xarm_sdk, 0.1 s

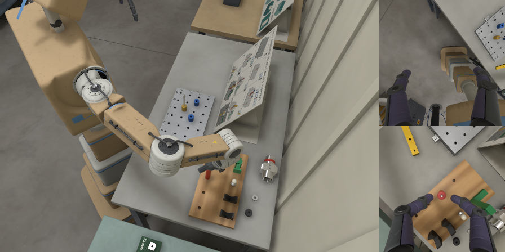R 287 -537 151, 3 34 -94, 100 -8 0, 36, tips 0 -26 146, 0 26 146. L 347 217 397, 0 0 -100, 0 -100 0, 126, tips 0 75 146, 0 -74 147. Base. Camera -55 -905 1207, 30 46 -84, 84 -55 0
right.set_servo_cartesian([287.0, -536.8, 151.3, 179.8, -19.7, 85.7])
right.set_gripper_position(240)
right.move_thumb(0.0, -26.2, 146.1)
right.move_index(0.0, 26.0, 146.5)
left.set_servo_cartesian([346.5, 217.4, 396.6, -180.0, 0.1, 0.0])
left.set_gripper_position(850)
left.move_thumb(0.0, 74.6, 146.0)
left.move_index(0.0, -74.0, 146.6)
base.move(0.0, 0.0, 0.0)

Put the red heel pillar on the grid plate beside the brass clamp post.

right.set_servo_cartesian([287.9, -536.4, 151.4, 179.8, -19.6, 85.7])
right.set_gripper_position(239)
right.move_thumb(0.0, -26.4, 146.2)
right.move_index(0.0, 25.7, 147.0)
left.set_servo_cartesian([346.7, 217.2, 396.5, -180.0, 0.1, 0.0])
base.move(0.1, 0.0, 0.0)
